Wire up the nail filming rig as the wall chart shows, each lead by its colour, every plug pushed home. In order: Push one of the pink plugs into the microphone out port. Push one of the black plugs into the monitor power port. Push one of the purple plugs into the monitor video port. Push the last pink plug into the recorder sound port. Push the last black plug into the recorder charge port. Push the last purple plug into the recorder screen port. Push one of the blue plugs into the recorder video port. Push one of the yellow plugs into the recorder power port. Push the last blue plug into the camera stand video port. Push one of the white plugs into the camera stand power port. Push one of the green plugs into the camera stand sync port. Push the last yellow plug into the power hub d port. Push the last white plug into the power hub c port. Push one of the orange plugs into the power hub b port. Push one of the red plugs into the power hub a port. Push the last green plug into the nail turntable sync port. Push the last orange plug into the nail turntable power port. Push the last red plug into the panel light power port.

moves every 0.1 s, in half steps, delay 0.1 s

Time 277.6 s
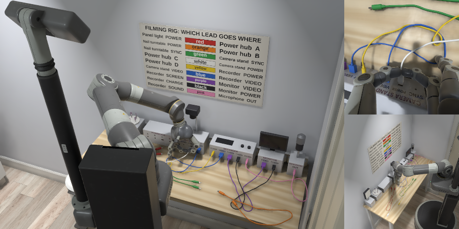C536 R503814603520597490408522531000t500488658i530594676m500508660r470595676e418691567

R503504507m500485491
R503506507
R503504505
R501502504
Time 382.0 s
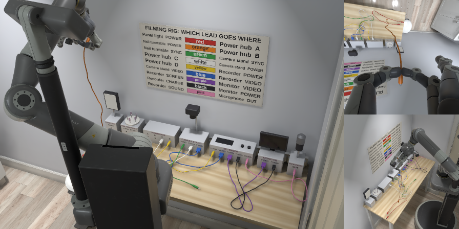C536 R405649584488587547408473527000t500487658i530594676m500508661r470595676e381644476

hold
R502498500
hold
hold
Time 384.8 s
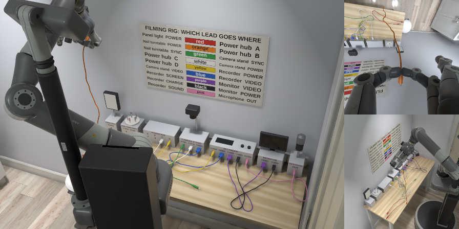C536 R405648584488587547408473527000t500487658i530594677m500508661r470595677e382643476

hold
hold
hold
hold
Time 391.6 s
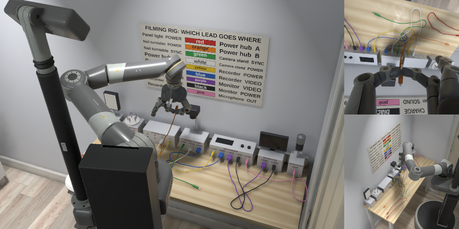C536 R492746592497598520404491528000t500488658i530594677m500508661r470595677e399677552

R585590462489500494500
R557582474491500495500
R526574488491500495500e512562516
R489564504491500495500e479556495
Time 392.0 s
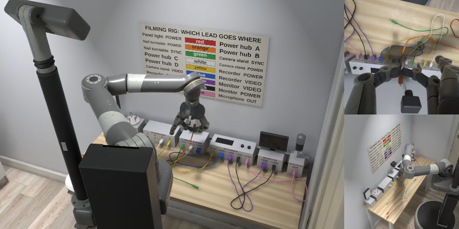C536 R511768584500599511404497528000t500488658i530594677m500508661r470595677e413694565

R457554518493500495500e455540477
R422544531492500497500e435528462
R397538541494500499500t500509495m500486491e427518450
R387538547494500499500t500509494m500485490e426512444
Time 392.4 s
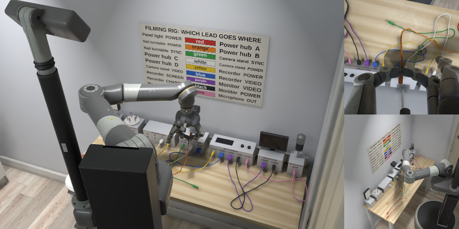C536 R502778587502600505404501528000t500488658i530594677m500508661r470595677e405700561

R385538549494500499500e436510446
R392538554494500499500e448508454
R400542555494500499500e465512466
R410546559494500499500e479514479
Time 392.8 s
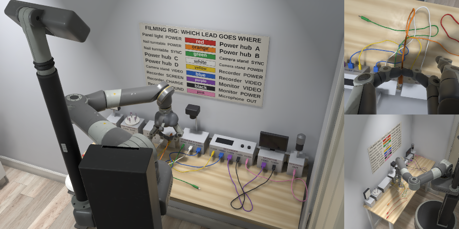C536 R475788600504600499404504529000t500488658i530594677m500508661r470595677e389703548

R418550558494500499500e490522488
R433550554494500497500
R448550551496500497500
R463552543498500500500
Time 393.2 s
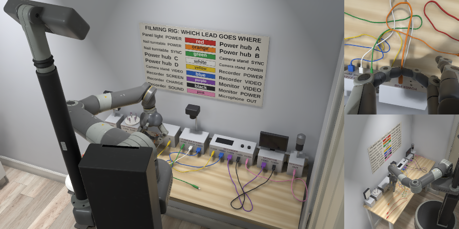C536 R459798611506600494404508529000t500488658i530594677m500508661r470595677e388707547

R474548535
R486544524500500500500e513528510
R496538516e511528508
R500532510t500508495m500487492e509522505
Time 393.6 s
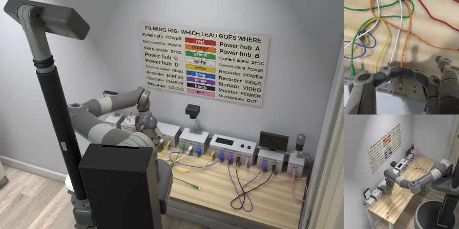C536 R453809619507599492405509529000t500488658i530594677m500508661r470595677e391713549

R503524509t500506497i500499500m500491495r500499500e509518505
R503516505t500505497m500492495
R502510502
Ri500501500r500501500
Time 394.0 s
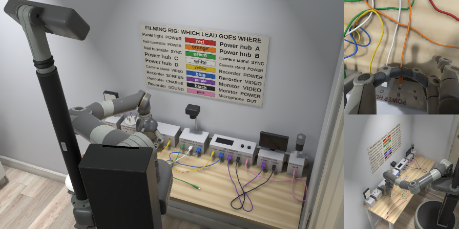C536 R453815621507599492405509529000t500487658i530593677m500508661r470594677e393717550

hold
R502500500
hold
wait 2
R503498505
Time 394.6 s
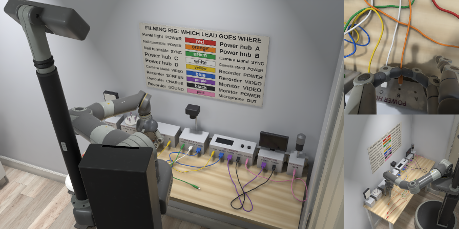C536 R453815621507599493405509529000t500487658i530594677m500508661r470595677e393717550

R506496511
R506498511
R505500509
R503504507
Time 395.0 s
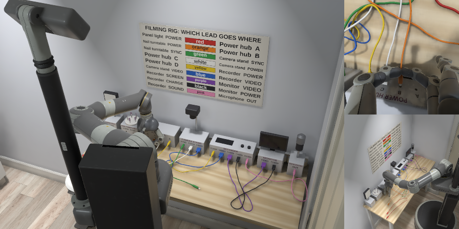C536 R454815623507599493405509528000t500487658i530594677m500508661r470595677e394717552

R503504507
R503504507
R501504506
R499500508
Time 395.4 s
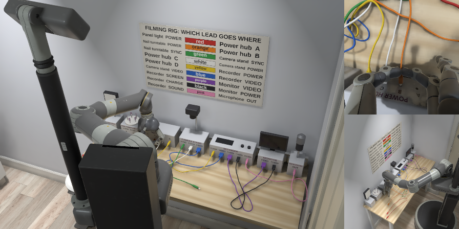C536 R455816625507599492405509528000t500487658i530594677m500508661r470595677e396718553

R496494510
R496490512m500491495
R498488516t500507496m500489494
R501490518t500508495m500488493
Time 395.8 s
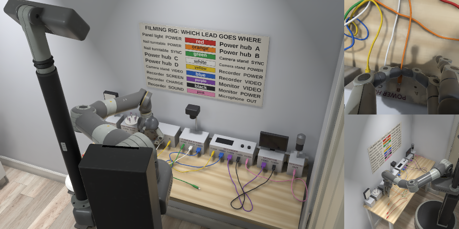C536 R454815626507599492405509528000t500487659i530594677m500508661r470595677e396717553

R505494519t500509494m500487492
R507496521t500510493m500485491
R505498519m500485490
R505496517
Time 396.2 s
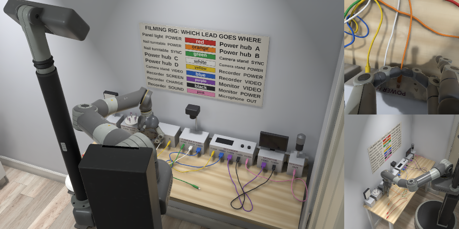C536 R455815628507599492405509528000t500487659i530594677m500508661r470595677e398717555

hold
hold
R502496510t500505497m500492496
R500496502t500501500m500499500
Rt500498500m500502500
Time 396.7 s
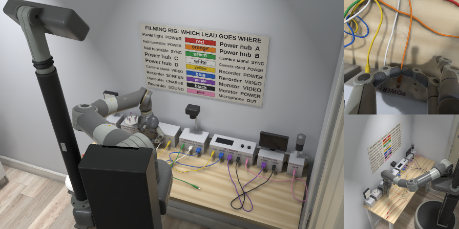C536 R455815628507599492405509528000t500487659i530594677m500508661r470595677e398717555

R500498502t500497500m500503500
R500496502t500495500m500504500
R498492498t500492499i500509496m500509500r500509496
R495482491500498500500t500491498i500517491m500508499r500517491
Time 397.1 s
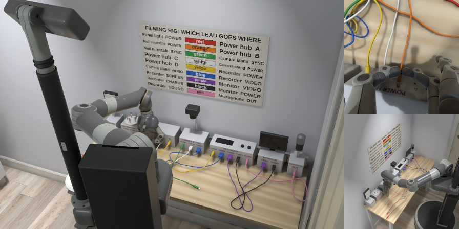C536 R454814628507599493405509529005t500484660i530595677m500511661r470595677e397716554

R487472482500494500500t500495498i500517490r500521487e476488482
R471466475502482500500t500499499i500515490r500517488e462488468
R452464472504468503500t500502500i500513490r500514489e452488454
R434472472503452505500i500512491
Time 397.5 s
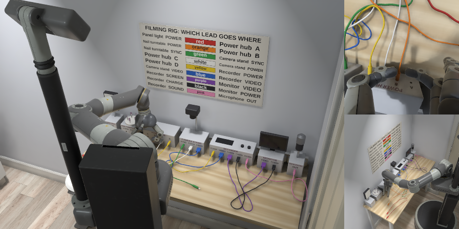C536 R449808623507600495402508519017t500478658i530614666m500518660r470617664e389713547

R421484472503438505500i500508493r500506495
R413492476505430505500i500505496
R408498478505428507500e455512434
R411502476503426509500e464516442
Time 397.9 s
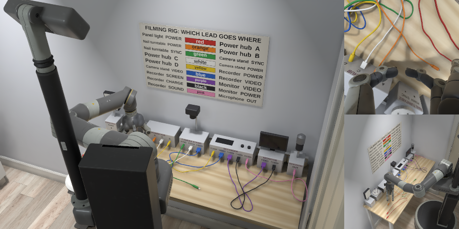C536 R431804618504600502404504471016t500480658i530624657m500519660r470625657e377713533

R410504478501426508500e471512449
R408510480500426510500m500499500e478508458
R410520480500428510500e483516463
R420530482499436508500
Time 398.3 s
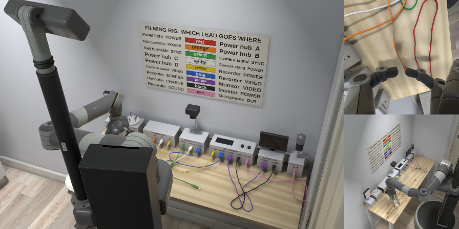C536 R410806613496600503436500423016t500480658i530625657m500518660r470625657e372717523

R433532486499448508500
R453526489499464506500
R475518492499478504500
R488510496499488504500
